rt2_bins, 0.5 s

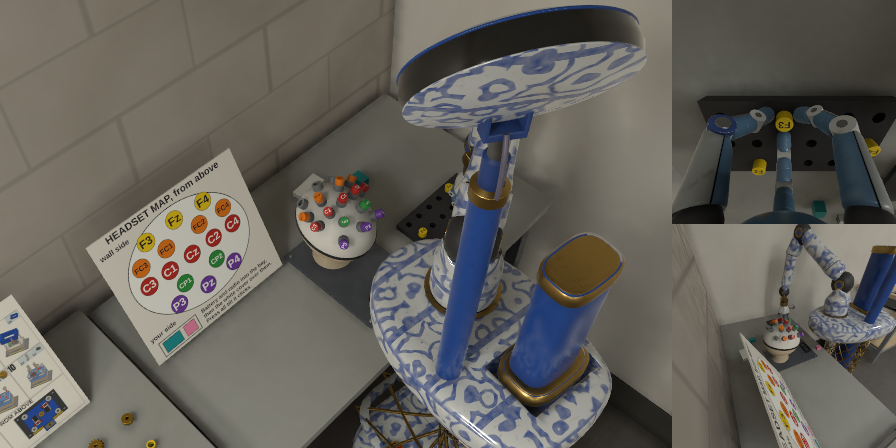R 295 -270 775, 0 0 -100, 37 93 0, 27, tips 0 -21 147, 18 11 147, -18 11 146. Base. Camera -493 748 2331, 49 -37 -79, -61 -79 -1

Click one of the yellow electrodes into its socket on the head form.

0 128 128 128 128 128 126 250 128 134 128 123 125 128 133 125 128 128 128 128
